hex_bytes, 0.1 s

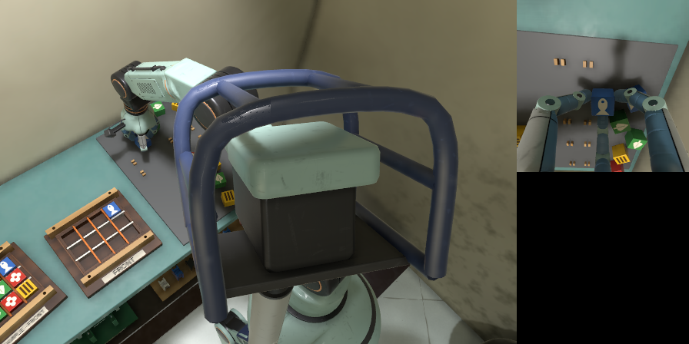R -202 1080 726, -1 100 1, -28 -1 96, 36, tips 0 -27 146, 23 14 146, -22 12 145. Base. Camera 1132, 11 85 51, 99 -12 0

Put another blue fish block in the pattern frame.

81B7DC72D7FD8027C7DA2800800800800800800800800800800800800
